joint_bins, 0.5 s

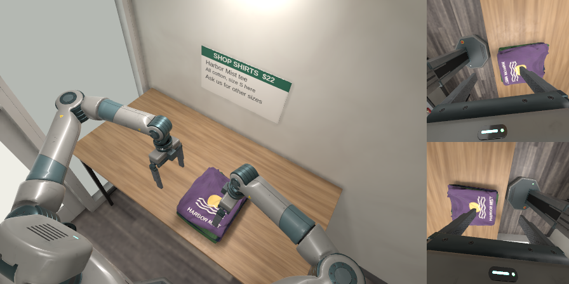R joints 102 41 -96 117 -75 80 -15, 507 -142 403, -7 14 -99, -100 0 7, 125. L joints 100 39 -93 117 -77 82 -14, 507 130 404, -6 -13 -99, 100 -1 -6, 125. Torso joints 937. Base. Camera 133 -304 1319, 53 33 -78, 57 -82 4

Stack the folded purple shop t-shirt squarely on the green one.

129 130 129 134 128 128 132 249 130 129 129 133 128 128 132 249 128 126 128 128
